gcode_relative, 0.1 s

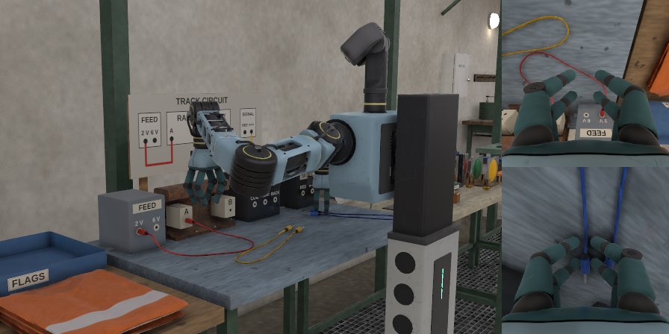R 407 -264 16, 0 0 -100, -56 83 -1, 15, tips 19 -16 131, 19 15 131, -19 15 131, -19 -15 131. L 313 400 171, 0 0 -100, -1 100 0, 25, tips 19 21 131, 19 -21 131, -19 -21 131, -19 21 131. Base. Camera -747 1399 467, 66 -73 -14, -74 -67 0

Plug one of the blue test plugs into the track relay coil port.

T1 G91 G1 X-0.1 Y-0.2 Z-0.5 A0.0 B0.0 C0.0 S0.6
T1 M100 (thumb) 0.0 7.1 -1.9
T1 M100 (index) 0.0 -10.3 -3.9
T1 M100 (middle) 0.0 -10.3 -3.9
T1 M100 (ring) 0.0 10.2 -3.9
T2 G91 G1 X0.0 Y0.0 Z0.0 A0.0 B0.0 C0.0 S25.2
